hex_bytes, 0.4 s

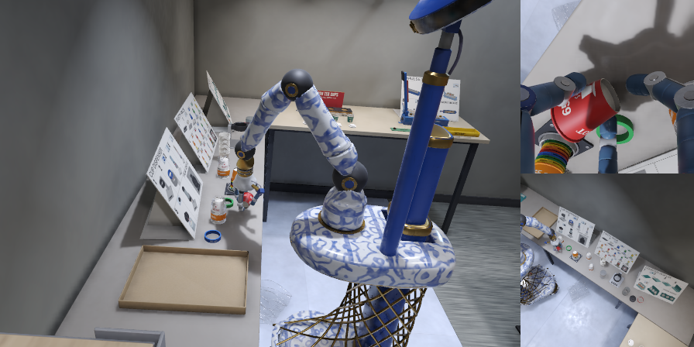R -6 820 1300, 4 99 15, -97 7 -22, 43, tips 0 -30 146, 24 14 145, -25 16 146. Base. Camera 877, 3 46 88, 100 -7 0

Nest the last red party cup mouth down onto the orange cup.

7077476186B5A88A1BCD9800800800800800800800800800800800800
